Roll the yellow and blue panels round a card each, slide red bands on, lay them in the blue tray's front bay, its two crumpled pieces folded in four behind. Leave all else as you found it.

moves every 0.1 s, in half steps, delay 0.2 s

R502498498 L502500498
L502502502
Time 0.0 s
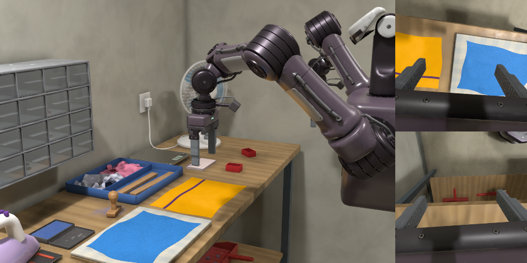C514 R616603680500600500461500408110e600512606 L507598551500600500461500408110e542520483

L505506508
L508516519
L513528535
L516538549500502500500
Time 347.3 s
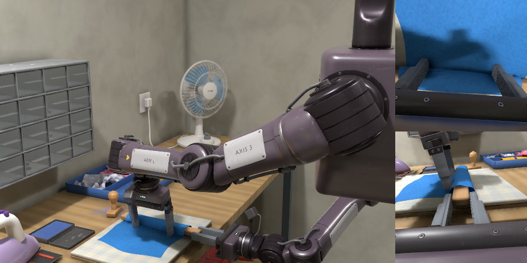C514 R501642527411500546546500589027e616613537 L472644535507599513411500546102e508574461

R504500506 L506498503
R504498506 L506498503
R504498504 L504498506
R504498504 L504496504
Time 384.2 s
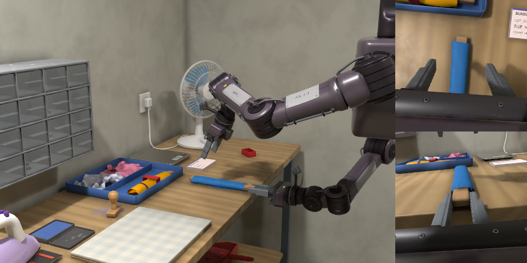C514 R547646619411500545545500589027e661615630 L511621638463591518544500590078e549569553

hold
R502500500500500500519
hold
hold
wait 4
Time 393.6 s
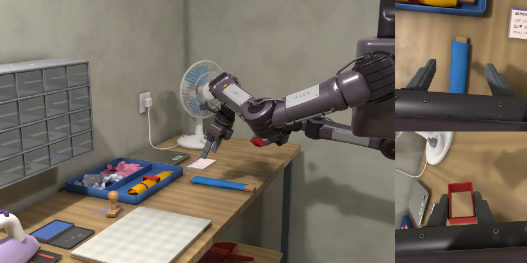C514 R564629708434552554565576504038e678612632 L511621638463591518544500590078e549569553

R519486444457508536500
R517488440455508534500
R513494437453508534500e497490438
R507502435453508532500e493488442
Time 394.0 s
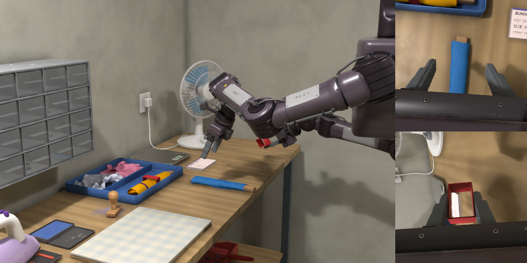C514 R569626696424549542541587472038e680610617 L511621638463591518544500590078e549569553

R502508432452506528500e511486465
R500510430450506526500e529486486
R502510430448506526500e540486499
R502508430448504524500e534484495
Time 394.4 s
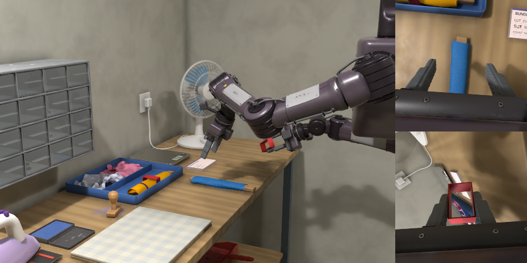C514 R570628681416545530520577439038e683607607 L511621638463591518544500590078e549569553

R502508428448504522500e532484497
R502510428446504521500e525486492
R502510428445502519500e524486496
R502510430445500517500e522486500
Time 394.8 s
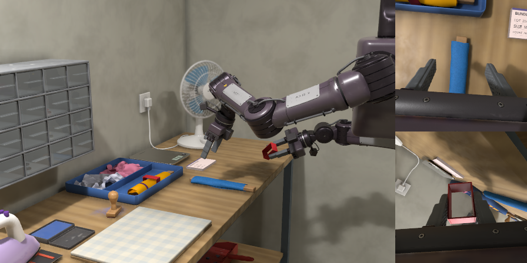C514 R570630666409539516506549413038e691603605 L511621638463591518544500590078e549569553

R502510430445500515500e513490493
R498514432445500513500
R492516434443500511500e500500500
R491518437443498509500e505502516
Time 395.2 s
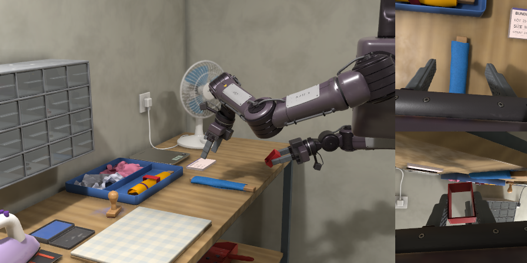C514 R570633651405532501501509400038e694600603 L511621638463591518544500590078e549569553

R493520438444496507500
R493518438444494505500
R491516441444494503500 L502500498
R491516443444494501500 L498506498
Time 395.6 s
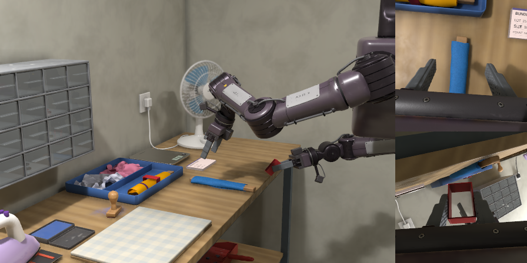C514 R568637637404524487504466406038e694601604 L511621638463591518544500590078e549569553

R491514445442492499500 L496514500
R492514451444492497500 L492524503
R488516455446490497500 L490532503500500500497
R487516459445488495500 L488536503
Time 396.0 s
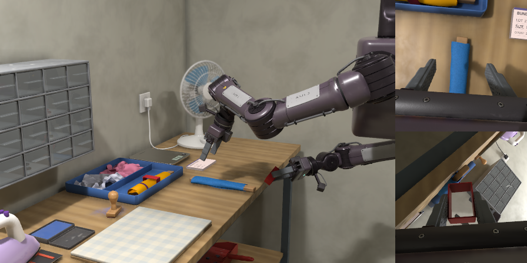C514 R566640626405517473507429430038e689603604 L510624639463591518544500590078e549570553

R485514463445488493500 L488536505500500500500
R487512465445488489500 L490534505
R489510467445486489500 L490532503500500500500
R491510471447484486500 L492526501
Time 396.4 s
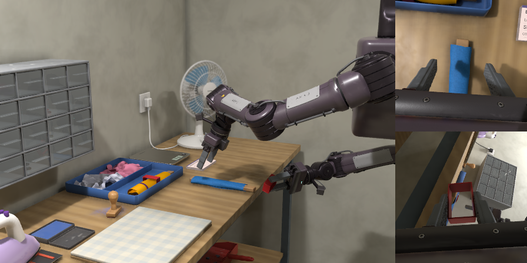C514 R562644617409508460507406466038e682608608 L507633640463591518544500590075e550571553

R492506477453484486500 L494518501
R495504486471490490500 L498508500
hold
hold
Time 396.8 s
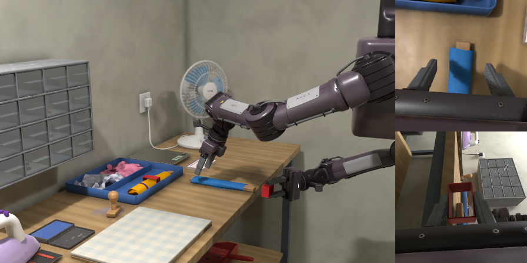C514 R560646612414501449499400499038e676611613 L505637641463591518544500590075e551572554

R504498500500500502500
R502498500
hold
hold
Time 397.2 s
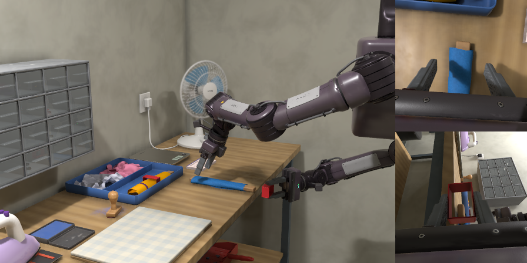C514 R561646612414500449500400500038e676611613 L506637641463591518544500590075e551572554

hold
R498500498 L500504498
R494500501 L498512500500500500497
R488500505 L498522502
R485500507 L496528504
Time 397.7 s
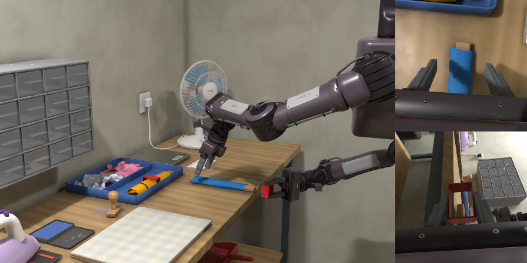C514 R560646612414500449500400500038e675611613 L505638641463591518544500590075e551572554

R481500508 L494532504
R481500508 L492530503500500500497
R486500505 L494522501
R492498503 L498514500
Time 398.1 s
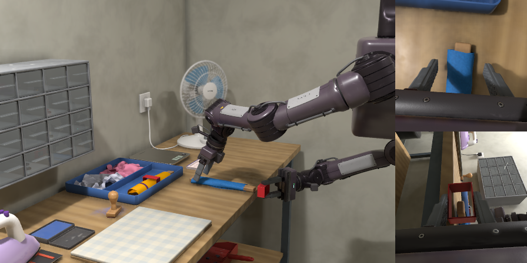C514 R556646614414500449500400500038e672612616 L504645642463591518544500590069e553573557

hold
hold
hold
hold
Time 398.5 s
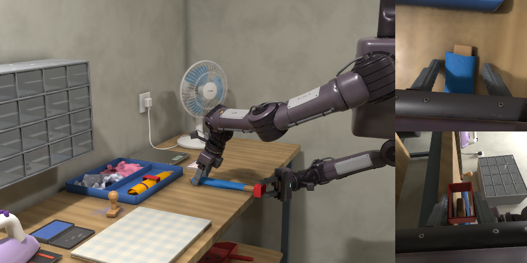C514 R554646615414500449500400500038e671613616 L503648642463591518544500590069e553573557

hold
L500498498
hold
L502498498
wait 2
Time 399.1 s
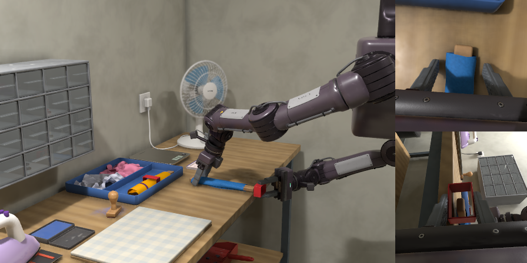C514 R554646615414500449500400500038e671613616 L503648642463591518544500590069e553573558

L502498498500500500497
hold
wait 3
L502498498500500500497
hold
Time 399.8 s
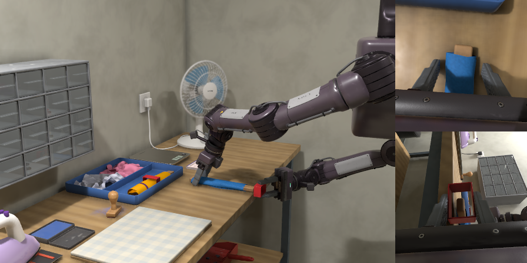C514 R554646615414500449500400500038e671613616 L503648642463591518544500590066e553573558

L502498498500500500497
hold
L502498498502500500497
hold
